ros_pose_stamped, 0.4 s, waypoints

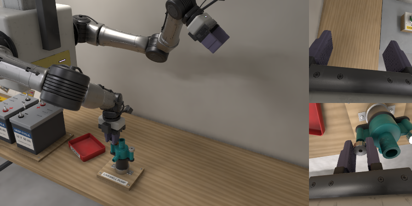R 360 12 165, 0 0 -100, 100 -1 0, 22. L 699 129 593, 82 0 -57, 0 -100 0, 94. Base. Camera 865 -691 808, -37 80 -48, 89 44 5
right_pose: {position: {x: 0.3600, y: 0.0116, z: 0.1650}, orientation: {x: -0.710, y: -0.704, z: 0.000, w: 0.001}}
right_gripper: {position: 0.0220}
left_pose: {position: {x: 0.6990, y: 0.1294, z: 0.5931}, orientation: {x: 0.887, y: 0.000, z: 0.463, w: 0.001}}
left_gripper: {position: 0.0940}
base: {forward: 0.0000, left: 0.0000, turn_left: 0.000}

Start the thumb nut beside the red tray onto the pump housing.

right_pose: {position: {x: 0.3600, y: 0.0118, z: 0.1581}, orientation: {x: -0.835, y: -0.550, z: -0.001, w: 0.001}}
right_gripper: {position: 0.0012}
left_pose: {position: {x: 0.6990, y: 0.1291, z: 0.5932}, orientation: {x: 0.887, y: 0.000, z: 0.463, w: 0.001}}
base: {forward: -0.0005, left: 0.0000, turn_left: 0.000}
